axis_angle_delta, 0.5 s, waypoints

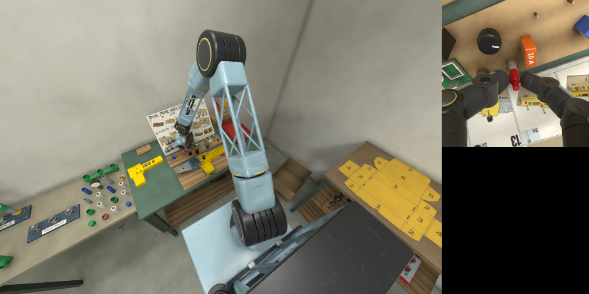R 722 39 47, 25 6 -97, 33 93 14, 12, tips 0 -19 175, 30 124 157, 0 16 178, -30 121 160. Base. Camera 6 165 875, 55 -32 -77, -51 -86 0

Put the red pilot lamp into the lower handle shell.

gripper: 0.0; thumb: 0.0 0.5 -0.2; index: 0.0 -0.7 0.6; middle: 0.0 -1.0 -0.3; ring: 0.0 -0.5 0.3
